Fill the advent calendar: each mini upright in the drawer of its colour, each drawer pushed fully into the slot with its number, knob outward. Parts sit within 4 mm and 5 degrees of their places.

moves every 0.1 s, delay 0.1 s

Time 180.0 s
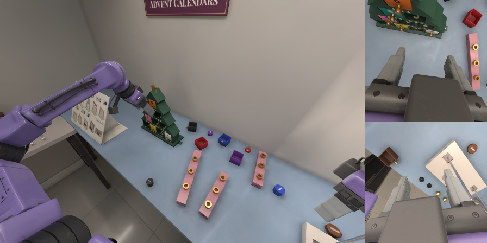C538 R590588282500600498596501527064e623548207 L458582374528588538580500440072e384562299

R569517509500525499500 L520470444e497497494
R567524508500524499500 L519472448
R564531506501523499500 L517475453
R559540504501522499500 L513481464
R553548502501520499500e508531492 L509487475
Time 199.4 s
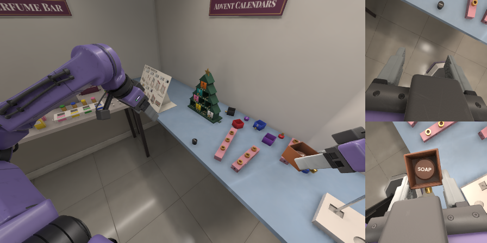C538 R580573304487589544596500529053e624550209 L466570350528588538580500440072e384559296

R496473502501505500500
R496473501500505500500
R497472501500505500500
R496472501500505500500
R497472501501505500500
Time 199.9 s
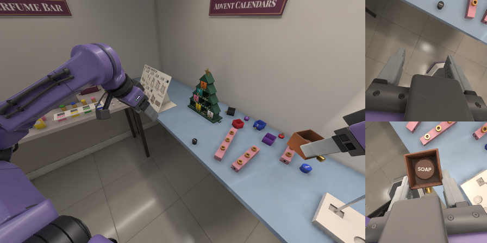C538 R578561305490589545597500522053e621544212 L466569350528588538580500440072e384559296

R496473502501505500500
R497473501500505500500
R497473501500504500500
R497472501500504500500
R497474501
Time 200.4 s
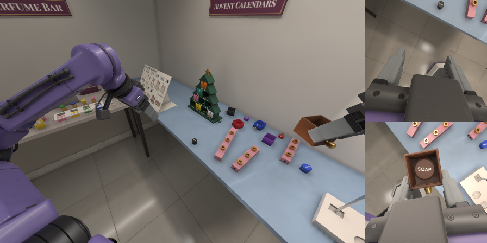C538 R577550306493588546599500516053e617537213 L466569350528588538580500440072e384559296

R498477501500503500500e493490505
R498484500
R499491500
hold
hold
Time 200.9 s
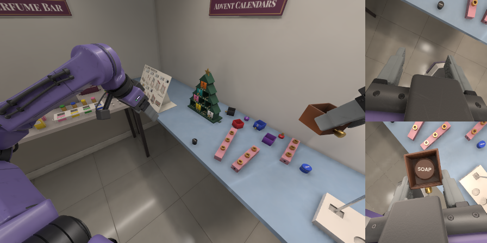C538 R576543306494588546599500513053e614534215 L466569350528588537580500440072e384559296

hold
B500500501
B500500508
B500500520
L499500500 B500500534
R498499501 B500500547
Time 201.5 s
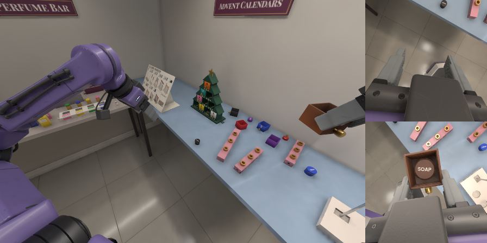C538 R576544306494588546599500513053e614534215 L466569350528588538580500440072e383559296

L497500500 B500500558
R498499501 B500500566
B500500571
B500500574
B500500574
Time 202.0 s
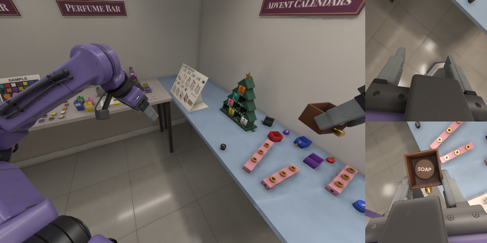C538 R576543306494588546599500513053e614534215 L466569350528588537580500440072e383559296

B500500572
B500500566
B500500558
B500500548
B500500536
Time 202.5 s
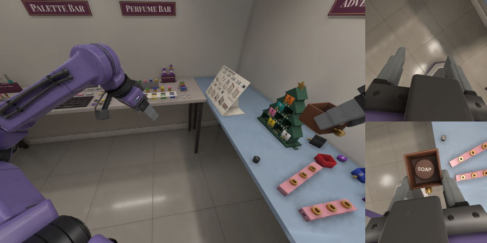C538 R576543306494589546599500513053e615534215 L466569350528588537580500440072e384559296

B500500522
R502500499 L502500500
B504500500
B512500498
B521500499
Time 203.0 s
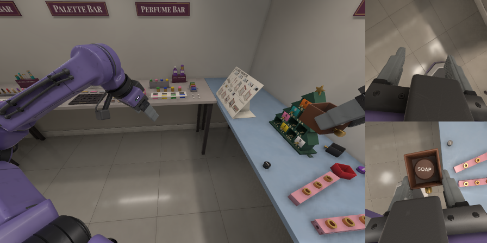C538 R576543306494588547599500513053e615534216 L466569350528588538580500440072e384559297

B530500499
B537500499
B544500499
B551500499
B557500499
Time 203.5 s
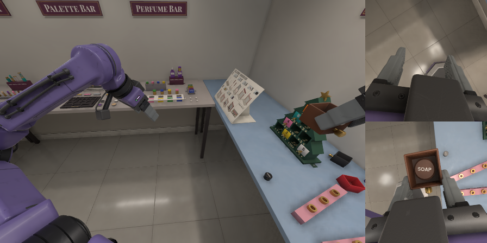C538 R576543306494588546599500513053e615534215 L466569350528588538580500440072e384559297

B561500499
R501501502 B565500499
B568500499
B570500499
B571500499
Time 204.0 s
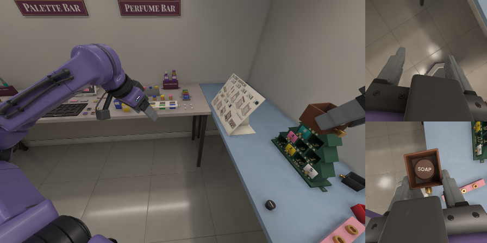C538 R576543306494588546599500513053e615534215 L466570350528588538580500440072e384559296

B571500499
B570500500
B568500500
B566500500
B562500499
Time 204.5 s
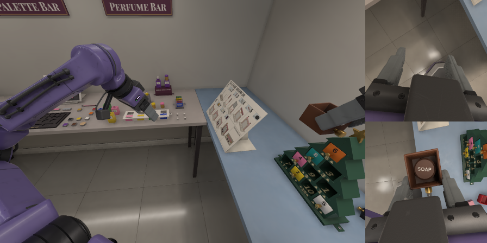C538 R576543306494588546599500513053e614534214 L466570350528588537580500440072e383559296

B556500499
B550500499
B544500500
B537500500
B529500500
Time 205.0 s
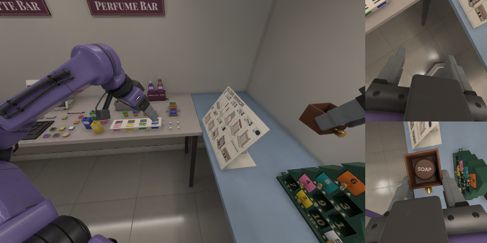C539 R576544306494589546599500513053e614534214 L466570350528588537580500440072e383559296

B521500500
B513500500
B505500499
B501500494
B499500485
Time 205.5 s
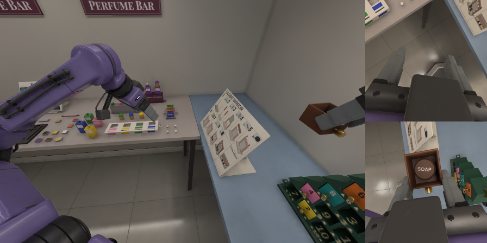C538 R576543306494589546599500513053e614534214 L466570350528588537580500440072e384559296

B500500473
L502500501 B500500461
L503500501 B500500451
R502500499 L503500500 B500500443
B500500436
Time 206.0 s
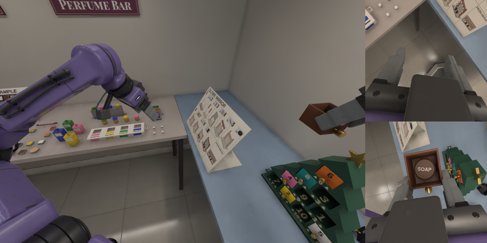C538 R576543306494589546599500513053e614534214 L466570350528588537580500440072e384559296

B500500430
B500500425
L501500500 B500500422
R501500500 B500500420
B500500420
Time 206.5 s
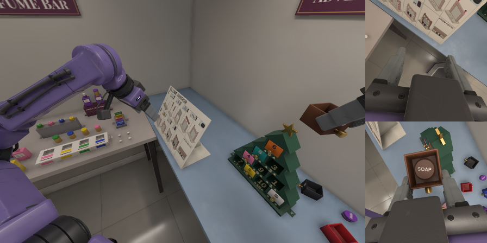C538 R576543305494588546599500513053e615534214 L467570350528588537580500440072e384558296

B500500422
B500500426
B500500430
B500500436
L499500500 B500500444
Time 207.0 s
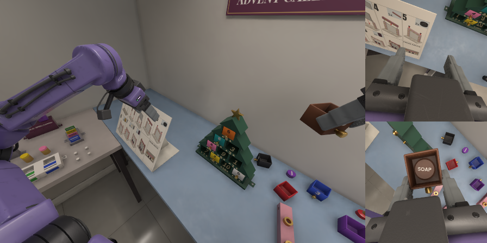C538 R576543305494588546599500513053e614534214 L467570350528588537580500440072e384558296

B500500453
B501500463
R498499500 L498500500 B501500473
R498500501 B500500484
L498500500
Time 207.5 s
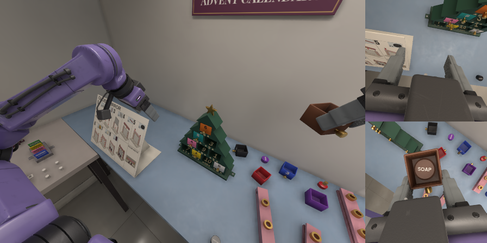C538 R576543305494588546599500513053e614534214 L466570350528588537580500440072e383559296

hold
R499499500
hold
hold
hold
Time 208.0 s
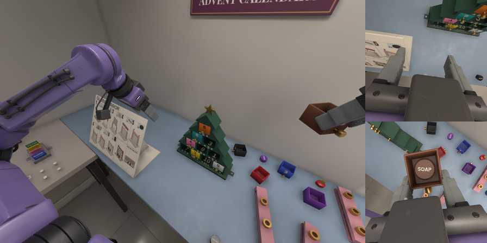C538 R576543306494588546599500513053e614534215 L466570350528588537580500440072e384559296

hold
R497504501
R495509502500501500500
R493514504500502500500
R492517505500503500500
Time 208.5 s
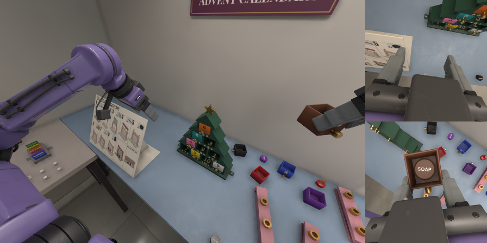C538 R575546306494588546599500512053e614534215 L466570350528588537580500440072e384559296

R492518505500503500500
R492519505500503500500
R492519505500503500500
R491519505500504500500
R491519505500504501500
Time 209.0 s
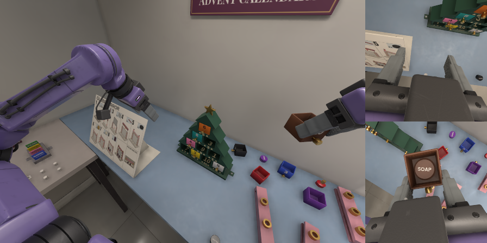C538 R571554309497589546600500508053e615534216 L466570350528588537580500440072e384559296

R491519504500504500500
R491519504500504500500
R491518504500504500500e501502506
R491518504500504500500
R491519504500504500500
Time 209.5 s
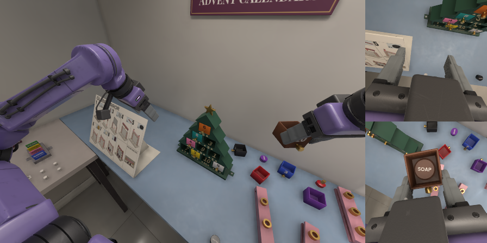C538 R568561311499589546600500502053e614534218 L466569350528588537580500440072e384559296

R491519505501504500500
R490519504501504500500
R490518504500504500500
R490519504500504500500
R489519504500504501500
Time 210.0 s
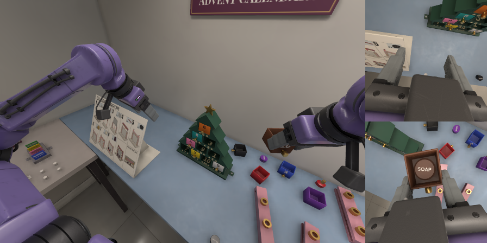C538 R564569312502588547600500496053e613533221 L466569350528588538580500440072e384559296

R489519504500505500500
R489519503500505500500
R489519503500505500500
R488519503500505500500e495497511
R488519503500505500500
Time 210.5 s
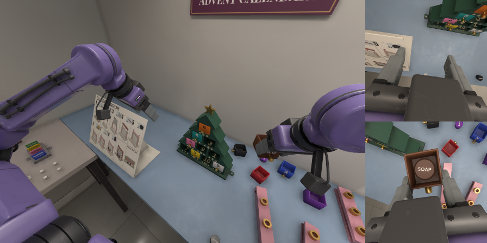C538 R559578314506589546599500488053e611531225 L466569350528588538580500440072e384559296

R488519503500505500500
R487520503500506500500
R486520503501506500500
R485521503501506500500
R485521503500506500500
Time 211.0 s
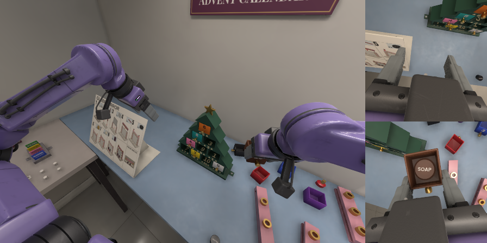C538 R554586315510588546598500480053e606528230 L466569350528588538580500440072e384559296

R485521503500506501500e487495518
R485522504500506501500
R484522504500506500500
R483523504500507500500
R482523504500507500500
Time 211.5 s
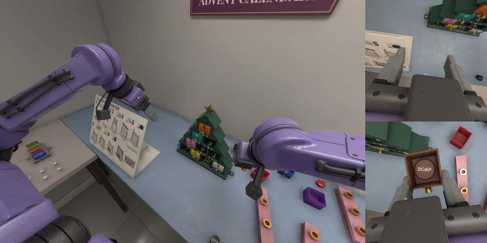C538 R547595317514588545596500471053e599525238 L466570350528588537580500440072e384559296

R481524505501507500500
R481525505501507500500e477497523
R481525506500507500500
R480526507500507500500
R480526508500506500500
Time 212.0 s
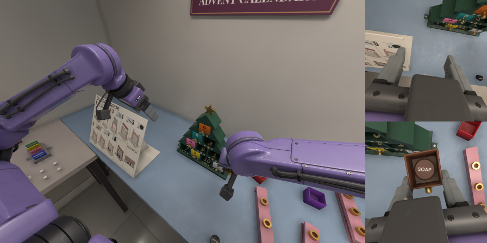C538 R539606319519588543592500461053e589523248 L466570350528588538580500440072e384559296

R479527508500506500500
R479527509501506501500e472506525
R480528510500506501500e473509526
R481528511500506500500e473511525
R481528512500505500500e472512525
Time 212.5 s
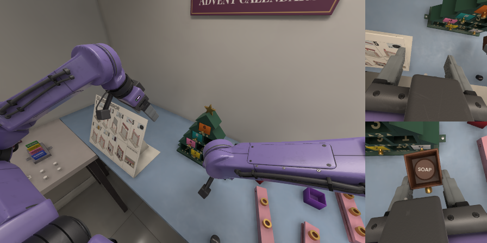C538 R531617323522588541588500453053e577526258 L466569350528588538580500440072e384559296

R480528513501505500500e471513523
R480528513501505500500e472515523
R481528514501505500500
R482528515500504500500
R483528516500504501500
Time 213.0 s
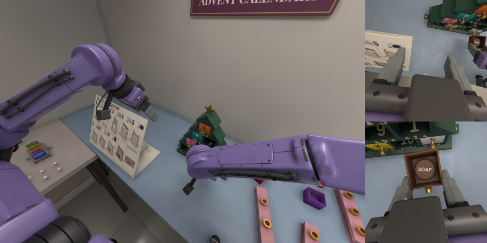C538 R523629329526588540584499446053e565532268 L466570350528588538580500440072e384559296

R484527517500504501500
R487525520501504500500
R491523521501503500500e484525516
R497517520501503500500
R503511517
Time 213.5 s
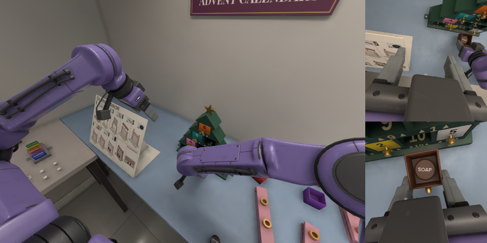C538 R518640337528588538581500442053e557542275 L466570350528588537580500440072e384559296

R504505511
hold
hold
hold
hold
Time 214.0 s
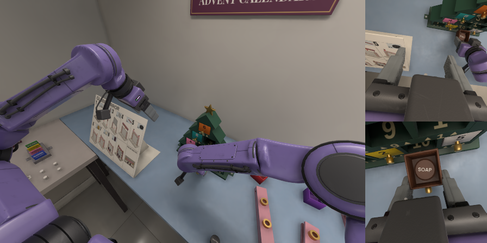C538 R519641340528588538581500441053e556544276 L466569350528588538580500440072e384559296

hold
hold
R500499500
hold
R500499499
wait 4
R501500502
R502500504499500500500
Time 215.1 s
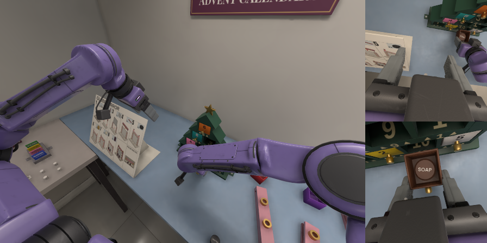C538 R519641340528588538581500441053e556543276 L466570350528588537580500440072e384559296

R503500505
R503500505
R504499505
R504499506
R504499506
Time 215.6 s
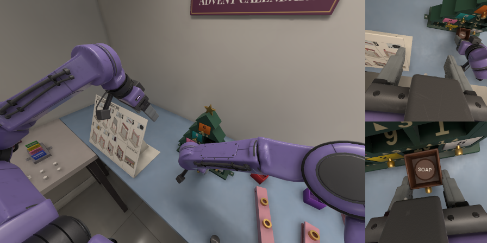C538 R520641342528588538581500441053e557544276 L466570350528588537580500440072e384559296

R504500506
R504500506
R505500506
R505500506
R505500506
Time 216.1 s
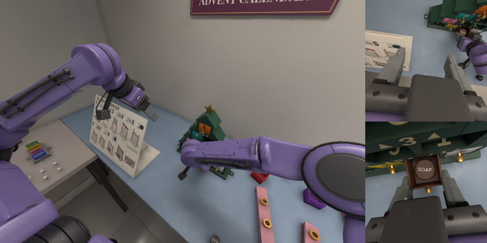C538 R522641345528588538581500441053e558545277 L466570350528588537580500440072e384559296

R504500506
R504500506
R505499506e504504502
R505499506e505505502
R505500506
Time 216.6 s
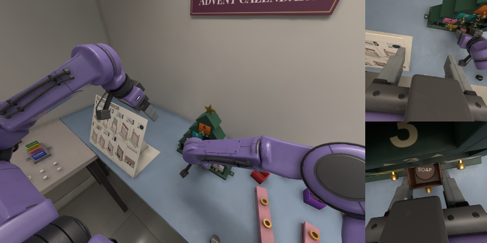C538 R524641348528588538581500441053e559547277 L466570350528588537580500440072e384559296

R504500505
R503500504
R502499502
hold
hold
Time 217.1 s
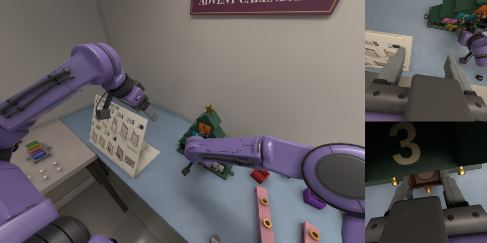C538 R525641349528588538581500441053e560548278 L466569350528588537580500440072e384559296

hold
R500500500500501500511
hold
hold
hold
R500500499
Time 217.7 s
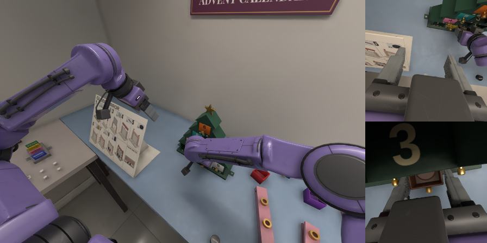C538 R525641349528588537580500440064e560548278 L466569350528588537580500440072e384559296

R498501497
R496502493
R492504488
R489506484
R489506484e497499500
R491505487e500502501
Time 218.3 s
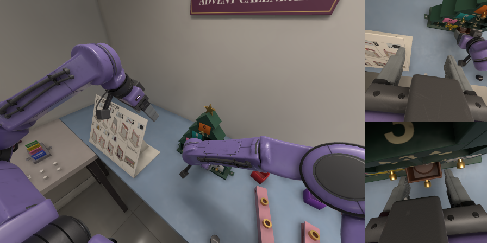C538 R522642345528588537580500440064e558546277 L466569350528588537580500440072e384559296

Re503503502
R497502497
R499501499
hold
hold
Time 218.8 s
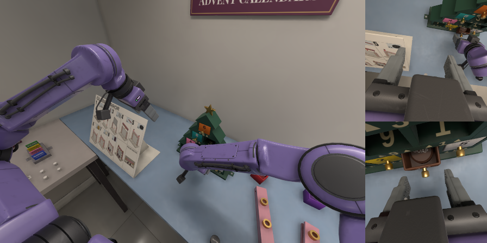C538 R520644343528588537580500440064e558547278 L466570350528588537580500440072e384559296

R500500500500500500466
hold
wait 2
R501499500
R503499502
R505499505
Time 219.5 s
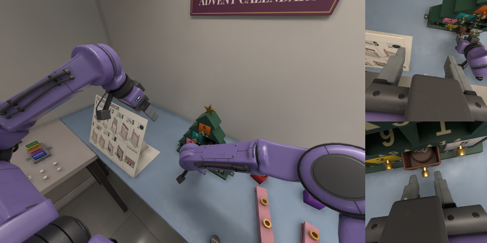C538 R520644343528588537580500440030e558547278 L466570350528588537580500440072e384559296

R506500508
R506500509
R507500509
R507500509501499500500
R507500509
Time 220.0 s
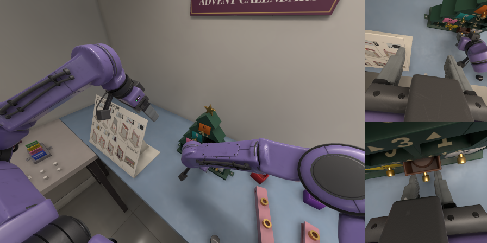C538 R523643346528588537580500440030e559549278 L466570350528588537580500440072e384559296

R507500509
R506500507
R504500506
hold
R501500501
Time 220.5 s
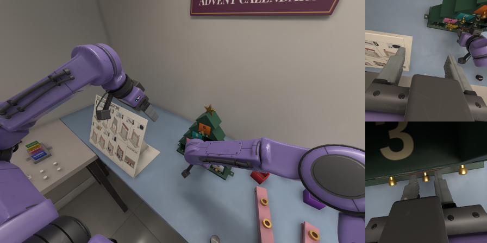C538 R525644349528588538581500441030e560550279 L466570350528588537580500440072e384559296

R498500496
R495500492e500499499
R492500488
R490499487
R492499489
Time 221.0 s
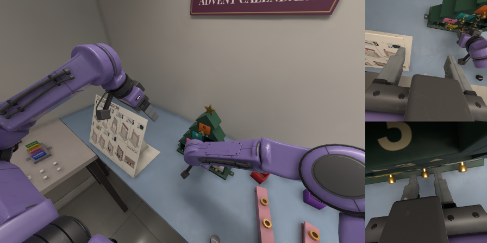C538 R523643347528588538581500441030e560548278 L466569350528588537580500440072e384559296

hold
hold
hold
hold
R497500496500500500534
